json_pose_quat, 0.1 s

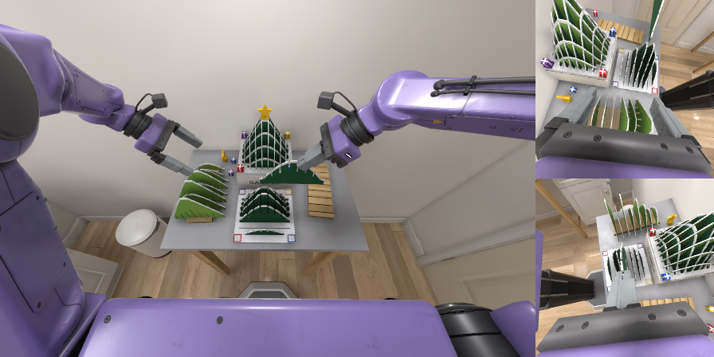R 406 -86 1167, 3 62 -79, 100 -4 0, 1. L 461 213 1132, 0 -65 -76, -100 0 0, 94. Base. Head 0 54. Camera 123 1 1502, 58 0 -81, 1 -100 0
{"right": {"position": [0.406, -0.086, 1.167], "rotation": [0.225, -0.680, -0.656, -0.236], "gripper": 0.001}, "left": {"position": [0.461, 0.213, 1.132], "rotation": [0.244, 0.662, -0.666, 0.243], "gripper": 0.094}, "base": [0.000, 0.000, 0.000], "head": [0.006, 0.951]}

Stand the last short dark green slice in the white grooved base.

{"right": {"position": [0.366, -0.038, 1.150], "rotation": [0.230, -0.672, -0.665, -0.232], "gripper": 0.000}, "head": [0.008, 0.949]}
